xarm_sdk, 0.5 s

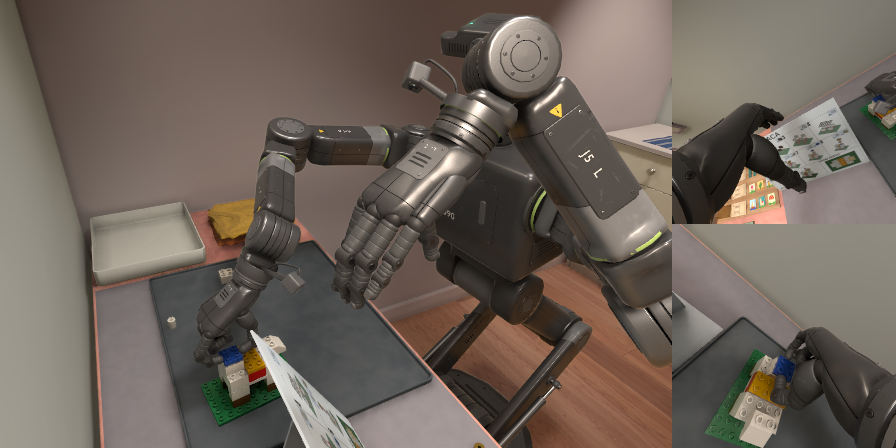R 627 1 93, -2 5 -100, 100 2 -2, 16, tips 18 25 107, 18 67 107, 6 45 63, -10 42 56, -22 42 51. L 524 259 397, 0 0 -100, -100 0 0, 96, tips 15 12 123, 21 -106 124, 4 -106 125, -13 -107 122, -28 -104 102. Base. Camera 782 545 656, -48 -73 -48, -84 54 2
right.set_servo_cartesian([627.2, 0.6, 92.6, -178.8, -2.7, 90.9])
right.set_gripper_position(141)
right.move_thumb(17.7, 24.9, 106.8)
right.move_index(17.8, 67.0, 107.3)
right.move_middle(6.2, 44.6, 62.6)
right.move_ring(-10.0, 42.3, 55.9)
right.move_little(-21.8, 41.8, 50.7)
left.set_servo_cartesian([524.0, 258.7, 396.9, -179.9, -0.1, -90.1])
left.set_gripper_position(850)
left.move_thumb(15.0, 12.0, 123.1)
left.move_index(21.1, -105.7, 124.2)
left.move_middle(4.0, -106.2, 125.3)
left.move_ring(-12.5, -106.9, 121.5)
left.move_little(-28.1, -104.4, 102.2)
base.move(0.0, 0.0, 0.0)

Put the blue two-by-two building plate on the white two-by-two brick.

right.set_servo_cartesian([627.4, 0.5, 88.4, -178.7, -2.6, 90.8])
right.set_gripper_position(6)
right.move_thumb(17.7, 29.9, 104.7)
right.move_index(18.4, 61.5, 105.7)
right.move_middle(6.3, 44.2, 62.8)
right.move_ring(-10.1, 42.5, 55.8)
right.move_little(-21.1, 41.0, 51.4)
left.set_servo_cartesian([524.7, 258.7, 396.5, -180.1, -0.1, -90.1])
base.move(-0.1, -0.1, 0.0)
